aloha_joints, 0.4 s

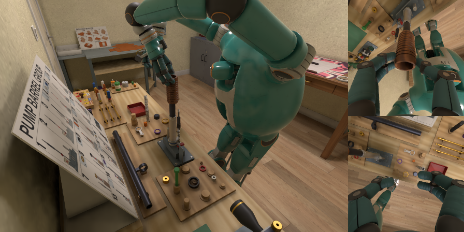R joints 114 66 -81 113 -76 76 -53, 445 -109 333, 21 15 -97, 58 -82 0, 44, tips 0 -31 130, 12 30 130, -12 30 130. L joints 130 40 -106 77 -39 104 -61, 403 90 362, -42 20 -88, -42 -91 0, 38, tips 0 28 145, 12 -28 146, -12 -28 146. Torso joints 475. Base. Camera 542 733 617, -19 -82 -54, -97 23 -1
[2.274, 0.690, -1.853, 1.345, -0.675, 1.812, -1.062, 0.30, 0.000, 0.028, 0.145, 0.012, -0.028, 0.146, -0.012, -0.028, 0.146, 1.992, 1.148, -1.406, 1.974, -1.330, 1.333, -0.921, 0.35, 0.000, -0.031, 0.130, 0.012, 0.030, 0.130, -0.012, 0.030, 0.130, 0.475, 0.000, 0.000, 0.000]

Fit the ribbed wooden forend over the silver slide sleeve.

[2.232, 0.694, -1.860, 1.407, -0.717, 1.729, -1.038, 0.19, 0.000, 0.007, 0.138, 0.012, -0.010, 0.141, -0.012, -0.011, 0.141, 1.992, 1.148, -1.406, 1.974, -1.330, 1.333, -0.921, 0.35, 0.000, -0.031, 0.130, 0.012, 0.030, 0.131, -0.012, 0.030, 0.131, 0.475, 0.000, 0.000, 0.000]
